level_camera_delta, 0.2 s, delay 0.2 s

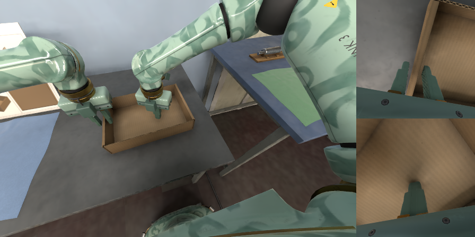R -81 384 291, -1 100 0, 98 1 -22, 0. L -254 337 232, -3 100 -2, 95 3 33, 25. Base. Head -17 54. Camera 398, 0 81 58, 100 0 0

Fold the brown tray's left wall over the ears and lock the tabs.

R501509500499500499500 L500475502500500498475 B500500500
